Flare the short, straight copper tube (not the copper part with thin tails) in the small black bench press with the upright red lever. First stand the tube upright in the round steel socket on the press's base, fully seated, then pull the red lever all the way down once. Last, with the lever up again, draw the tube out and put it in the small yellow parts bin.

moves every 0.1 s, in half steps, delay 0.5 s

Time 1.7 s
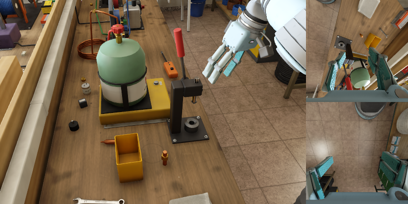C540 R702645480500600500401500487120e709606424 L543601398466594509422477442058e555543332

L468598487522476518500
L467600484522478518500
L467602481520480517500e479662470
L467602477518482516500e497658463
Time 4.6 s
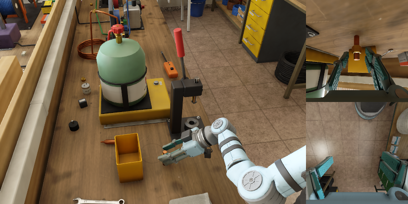C540 R702645480500600500401500487120e709606424 L508684395425564514482500402046e559635329

hold
hold
hold
hold
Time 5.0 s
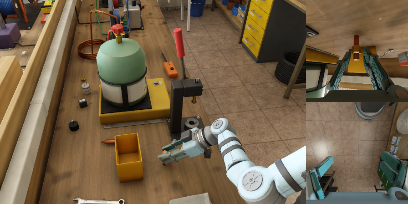C540 R702644480500600500401500487120e709606424 L508684395425564514482500402027e559635329

L507476507499502502500
L517454517497506500500
L540448536497510500500
L564454555497512500500
L581462568499514502500
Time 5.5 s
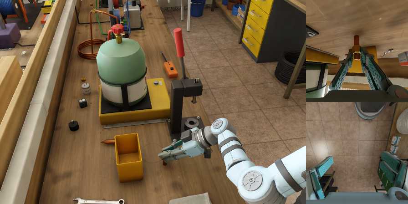C540 R702645480500600500401500487120e709606424 L508684395425564514482500402021e559635329

L587468575500516500500
L592472578500516500500
L590476577498516499500
L588480580501518498500
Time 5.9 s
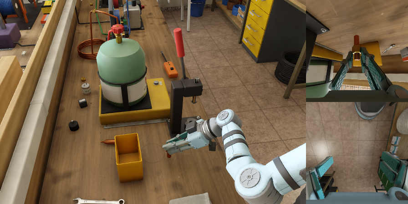C540 R702644480500600500401500487120e709606424 L514676400425564516477498403021e557633330

L575486584501520498500
L543502585502520501500
L507514579500518503500
L475516559
